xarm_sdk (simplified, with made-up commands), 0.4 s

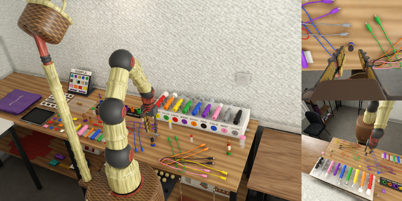R 489 98 131, -1 0 -100, 3 -100 0, 39. Base. Camera -702 -671 1319, 70 44 -57, 46 -88 -11
arm.set_servo_cartesian([489.4, 98.3, 131.3, -180.0, 0.4, 1.5])
arm.set_gripper_position(251)
base.move(0.0, 0.0, 0.0)

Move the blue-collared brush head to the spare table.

arm.set_servo_cartesian([481.3, 101.2, 80.3, -180.0, 0.4, 1.5])
base.move(0.1, -0.1, 0.0)
